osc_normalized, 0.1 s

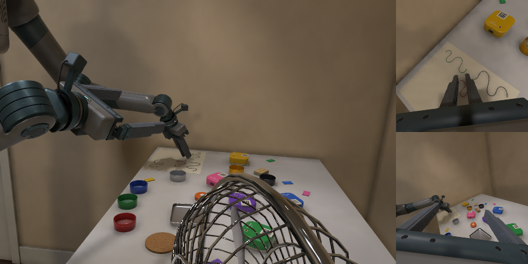R 434 -184 336, 68 72 -15, 62 -67 -40, 128. L 688 391 29, 45 22 -86, 43 -90 0, 20. Base. Camera 380 -888 478, 26 93 -26, 97 -26 4

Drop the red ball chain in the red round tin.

[0.000, 0.000, 0.000, 0.000, 0.000, 0.000, -1.00, 0.001, 0.002, -0.014, 0.000, 0.000, 0.000, 0.69, 0.000, 0.000, 0.000]
